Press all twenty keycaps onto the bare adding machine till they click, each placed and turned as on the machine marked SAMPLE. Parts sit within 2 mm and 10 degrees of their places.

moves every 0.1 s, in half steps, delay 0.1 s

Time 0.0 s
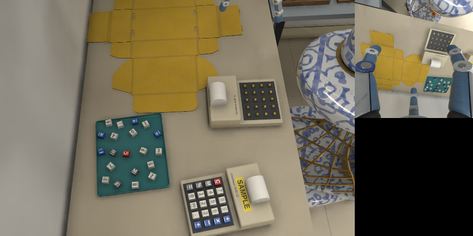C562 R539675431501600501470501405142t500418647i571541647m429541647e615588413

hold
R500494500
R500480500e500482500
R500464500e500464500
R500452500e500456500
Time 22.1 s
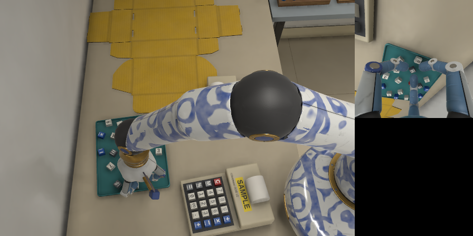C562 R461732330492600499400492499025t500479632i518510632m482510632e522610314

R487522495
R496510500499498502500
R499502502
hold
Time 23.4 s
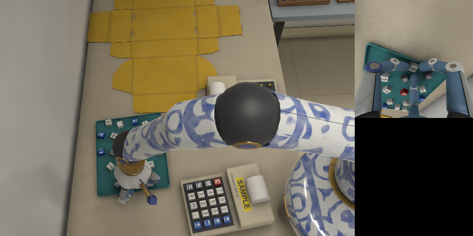C562 R458741330490600500401490493025t500479632i518510632m482510632e517618315

R500506500
hold
hold
Rt500503500i498499500m502499500
Rt500506500i496498500m504498500
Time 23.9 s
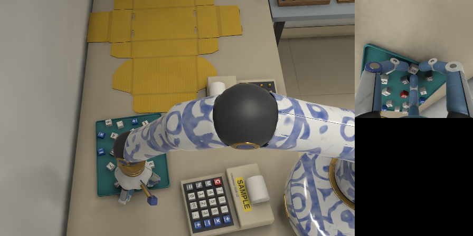C562 R458743330490599500401490493025t500479632i518510632m483510632e517619315

hold
Rt500504500i496498500m504498500
Rt500504500i498499500m504497500
Rt500500499i498499498m502499498
Rt500502497i495497496m505497496
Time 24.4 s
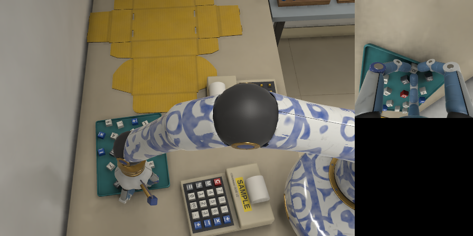C562 R458742330490599500401490493017t500485633i515508633m486508633e517619315

hold
Rt500502498i496498497m504498497
Rt500502499i496498498
R500498500
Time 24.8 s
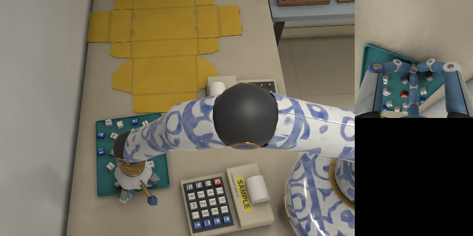C562 R458743330490599500401490493017t500484632i515508632m486508633e517619315

R500488500
R502472501i495498497
R513454510m505498497e519464495
R527440519
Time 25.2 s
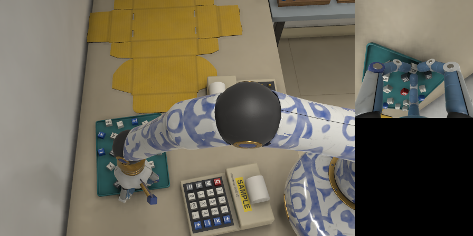C562 R458740331490599500401490493017t500484632i515508632m486508633e518617315

R550432537499500502500
R570432556t500503498m506497496
R584436566499502502500i494498496
R589446568499502502500
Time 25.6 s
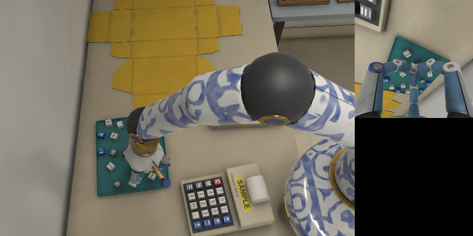C562 R468726338488599500401488493017t500484632i515508632m486508633e527603319

R592454571
R594460572500500500500
R595466574
R597472575500502500500
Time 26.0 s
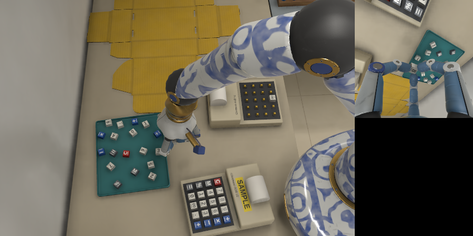C562 R488715353486599499401486494017t500484632i515508632m485508633e542590328

R599480576499502502500
R597486575
R598496578500500500500
R597506575500500500500
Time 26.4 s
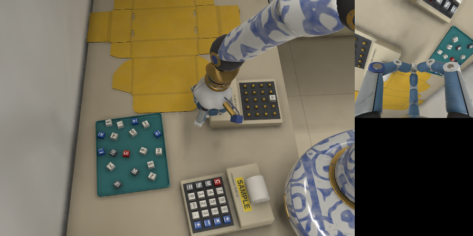C562 R509710370484599499401484495017t500484632i515508632m485508633e556583337

R595520574501502503500
R590536570
R581556560
R563570549500502500500
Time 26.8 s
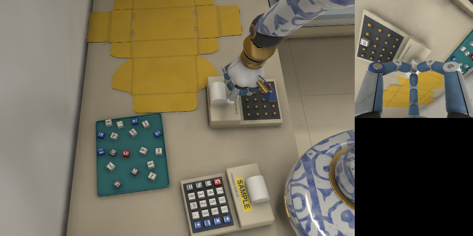C562 R530714385482598499402482495017t500484632i515508632m485508633e564583350

R539572531e510544577
R522564515501500503500e509542564
R509546506e506530543
R504526501e505518526
